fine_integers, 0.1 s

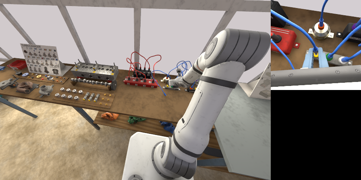R 625 -45 83, 64 21 -74, 32 -95 1, 11. Base. Head 10 50. Camera 0 163 672, 63 11 -77, 17 -98 0
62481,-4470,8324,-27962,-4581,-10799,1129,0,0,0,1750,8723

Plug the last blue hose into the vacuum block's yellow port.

62389,-4495,8091,-27846,-4521,-10891,30,9,0,0,1734,8723
